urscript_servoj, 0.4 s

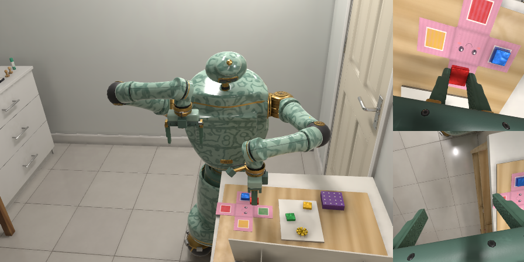R joints 147 37 -93 108 -97 123 -150, 453 -143 236, 0 0 -100, 0 100 0, 110. L joints 115 24 -85 84 -128 122 -74, 599 114 82, 0 1 -100, -100 3 0, 28. Torso joints 142. Base. Camera 1632 53 1005, -85 -11 -52, -9 99 -5
servoj([2.5741, 0.6430, -1.6247, 1.8828, -1.6990, 2.1530, -2.6133]) # right
rq_move(0) # right
servoj([2.0079, 0.4255, -1.4892, 1.4690, -2.2284, 2.1245, -1.2848]) # left
rq_move(190) # left
set_torso([0.142])
set_base([0.000, 0.000, 0.0000])

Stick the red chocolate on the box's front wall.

servoj([2.5712, 0.6418, -1.6244, 1.8831, -1.6991, 2.1506, -2.6109]) # right
servoj([2.0018, 0.1796, -1.4598, 1.3541, -2.2456, 2.1272, -1.1751]) # left
rq_move(209) # left
set_base([0.000, 0.000, -0.0001])
